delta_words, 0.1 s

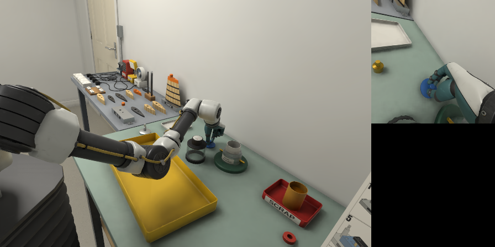R 150 523 840, 0 100 0, 43 0 90, 10, tips 15 33 125, 24 56 126, 6 60 125, -10 40 66, -22 39 60. Base. Camera 552, 4 47 88, 100 -8 0

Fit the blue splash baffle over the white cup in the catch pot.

R up 18 away 1 close 10t501512497i499498499m500494499r500500497l501500498 B500500500
